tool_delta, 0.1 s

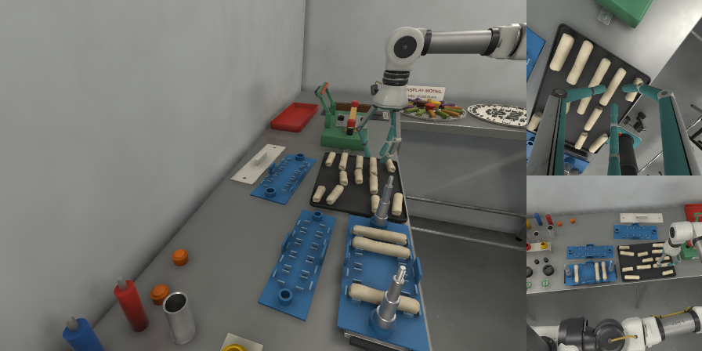R 331 361 703, 0 100 0, 95 0 -32, 38, tips 0 -25 199, 22 12 200, -22 13 200. Base. Camera 414, -1 52 86, 100 2 0

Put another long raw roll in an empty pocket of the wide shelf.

R500500504500500500501t500500500i500500500m500500500 B500500500
